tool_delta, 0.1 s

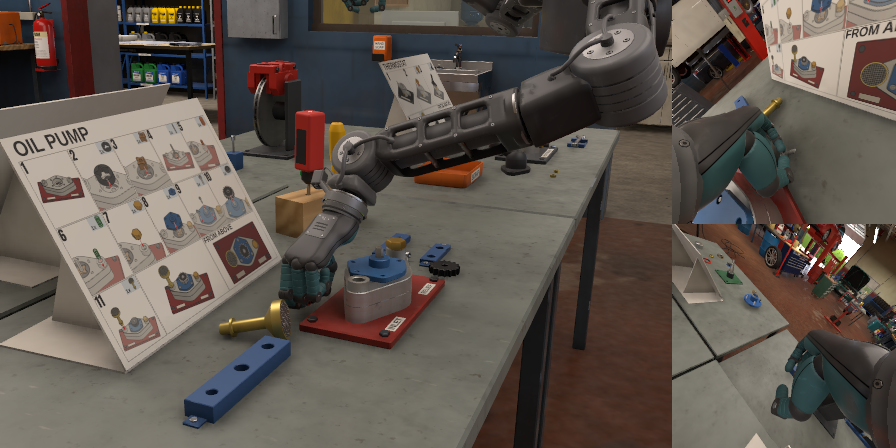R 71 29 1884, -1 100 1, -100 -1 4, 13, tips 17 27 107, 17 67 108, 6 43 74, -10 41 66. L -36 413 954, 0 100 -1, 63 0 78, 0, tips 17 -35 106, 18 -57 108, 7 -44 69, -10 -41 61. Base. Camera 417, 0 29 96, 100 -1 0

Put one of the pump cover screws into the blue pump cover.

R500500500 L500500483500500500501t500499499i500501499m500500501r500500500
